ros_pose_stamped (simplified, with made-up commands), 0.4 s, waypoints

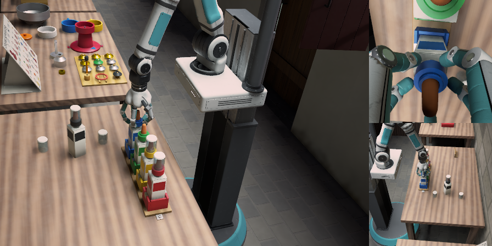R 371 84 177, 0 0 -100, 65 -76 0, 50, tips 0 -33 146, 31 -10 147, 19 27 147, -19 27 147, -31 -10 146. Base. Camera 737 1358 1093, -34 -75 -56, -94 34 11
pose: {position: {x: 0.3715, y: 0.0837, z: 0.1770}, orientation: {x: -0.937, y: -0.349, z: 0.000, w: 0.001}}
gripper: {position: 0.0500}
thumb: {thumb_x: 0.0000, thumb_y: -0.0331, thumb_z: 0.1465}
index: {index_x: 0.0310, index_y: -0.0099, index_z: 0.1466}
middle: {middle_x: 0.0192, middle_y: 0.0266, middle_z: 0.1468}
ring: {ring_x: -0.0195, ring_y: 0.0267, ring_z: 0.1467}
little: {little_x: -0.0314, little_y: -0.0100, little_z: 0.1463}
base: {forward: 0.0000, left: 0.0000, turn_left: 0.000}

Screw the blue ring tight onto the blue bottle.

pose: {position: {x: 0.3717, y: 0.0842, z: 0.1782}, orientation: {x: -0.707, y: -0.707, z: 0.001, w: 0.000}}
gripper: {position: 0.0499}
thumb: {thumb_x: 0.0000, thumb_y: -0.0332, thumb_z: 0.1465}
index: {index_x: 0.0306, index_y: -0.0100, index_z: 0.1467}
middle: {middle_x: 0.0195, middle_y: 0.0263, middle_z: 0.1467}
ring: {ring_x: -0.0195, ring_y: 0.0268, ring_z: 0.1467}
little: {little_x: -0.0312, little_y: -0.0098, little_z: 0.1463}
base: {forward: 0.0000, left: 0.0001, turn_left: 0.000}
